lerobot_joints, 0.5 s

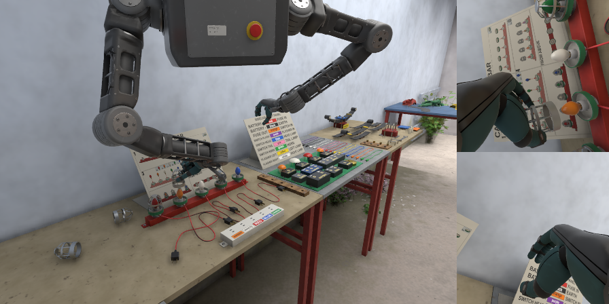R joints -35 82 -37 134 -71 -55 122, 318 -272 326, 57 10 -82, 80 15 58, 42, tips 15 18 124, 24 75 126, 6 75 125, -10 40 66. L joints -26 17 -61 96 102 88 -136, 175 141 157, 23 80 -55, -96 28 1, 30, tips 15 -16 124, 15 -75 125, 6 -46 63, -10 -43 56. Torso joints 670. Base. Camera -821 251 588, 90 -28 -32, -31 -95 -2
{"right_j1.pos": -35.3, "right_j2.pos": 82.0, "right_j3.pos": -36.7, "right_j4.pos": 134.5, "right_j5.pos": -70.8, "right_j6.pos": -55.1, "right_j7.pos": 122.3, "right_grip.pos": 44, "right_thumb_x.pos": 15.1, "right_thumb_y.pos": 18.0, "right_thumb_z.pos": 124.5, "right_index_x.pos": 23.5, "right_index_y.pos": 75.1, "right_index_z.pos": 125.8, "right_middle_x.pos": 6.4, "right_middle_y.pos": 75.1, "right_middle_z.pos": 124.8, "right_ring_x.pos": -9.8, "right_ring_y.pos": 40.1, "right_ring_z.pos": 65.9, "left_j1.pos": -25.9, "left_j2.pos": 16.9, "left_j3.pos": -60.6, "left_j4.pos": 95.6, "left_j5.pos": 102.1, "left_j6.pos": 88.0, "left_j7.pos": -136.2, "left_grip.pos": 31, "left_thumb_x.pos": 15.4, "left_thumb_y.pos": -15.8, "left_thumb_z.pos": 124.3, "left_index_x.pos": 14.8, "left_index_y.pos": -75.2, "left_index_z.pos": 125.4, "left_middle_x.pos": 6.4, "left_middle_y.pos": -45.5, "left_middle_z.pos": 62.5, "left_ring_x.pos": -9.9, "left_ring_y.pos": -43.1, "left_ring_z.pos": 56.1, "t1.pos": 670.4, "forward.pos": 0.0, "left.pos": 0.0, "turn_left.pos": 0.0}

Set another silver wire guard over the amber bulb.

{"right_j1.pos": -35.3, "right_j2.pos": 82.0, "right_j3.pos": -36.7, "right_j4.pos": 134.5, "right_j5.pos": -70.8, "right_j6.pos": -55.1, "right_j7.pos": 122.3, "right_grip.pos": 43, "right_thumb_x.pos": 14.9, "right_thumb_y.pos": 17.7, "right_thumb_z.pos": 124.5, "right_index_x.pos": 23.5, "right_index_y.pos": 75.1, "right_index_z.pos": 125.8, "right_middle_x.pos": 6.4, "right_middle_y.pos": 75.0, "right_middle_z.pos": 124.8, "right_ring_x.pos": -9.9, "right_ring_y.pos": 40.3, "right_ring_z.pos": 65.7, "left_j1.pos": -23.8, "left_j2.pos": 14.4, "left_j3.pos": -59.8, "left_j4.pos": 87.0, "left_j5.pos": 102.4, "left_j6.pos": 85.5, "left_j7.pos": -131.2, "left_grip.pos": 15, "left_thumb_x.pos": 16.9, "left_thumb_y.pos": -36.9, "left_thumb_z.pos": 120.2, "left_index_x.pos": 17.3, "left_index_y.pos": -54.5, "left_index_z.pos": 121.4, "left_middle_x.pos": 6.4, "left_middle_y.pos": -45.6, "left_middle_z.pos": 62.5, "left_ring_x.pos": -9.9, "left_ring_y.pos": -42.3, "left_ring_z.pos": 55.7, "t1.pos": 670.4, "forward.pos": 0.0, "left.pos": 0.0, "turn_left.pos": 0.0}
